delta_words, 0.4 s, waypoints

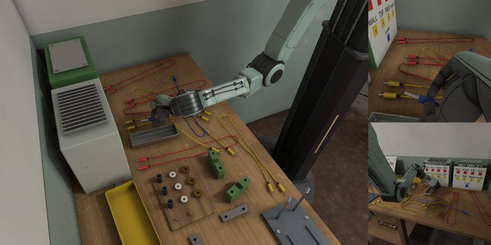R -125 773 713, -46 88 -4, -10 0 99, 1, tips 22 41 129, 25 68 132, 8 54 75, -14 51 67. Base. Camera 827, 0 74 67, 100 1 0

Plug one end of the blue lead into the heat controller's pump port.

R left 45 down 14 near 66 ccw 12 close 1t502515493i502486492m500500501r500500500 B500500500
